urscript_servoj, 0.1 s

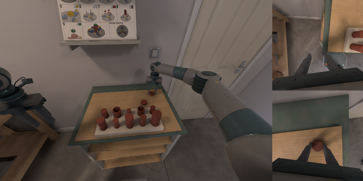R joints 85 25 -94 59 -91 82 -130, 768 -225 35, 0 0 -100, -26 -96 0, 48. L joints 111 78 -102 127 -82 94 -120, 434 422 182, 0 0 -100, 19 -98 0, 56. Torso joints 720. Base. Camera 141 -7 596, 77 -8 -64, -10 -99 0
servoj([1.4893, 0.4330, -1.6420, 1.0354, -1.5815, 1.4391, -2.2700]) # right
rq_move(159) # right
servoj([1.9393, 1.3633, -1.7779, 2.2195, -1.4234, 1.6435, -2.0928]) # left
rq_move(143) # left
set_torso([0.720])
set_base([0.000, 0.000, 0.0000])

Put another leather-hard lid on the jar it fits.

servoj([1.5062, 0.4584, -1.6413, 1.1230, -1.5814, 1.4528, -2.2085]) # right
rq_move(163) # right
servoj([1.9397, 1.3641, -1.7776, 2.2206, -1.4235, 1.6436, -2.0924]) # left
set_base([0.000, 0.000, 0.0001])
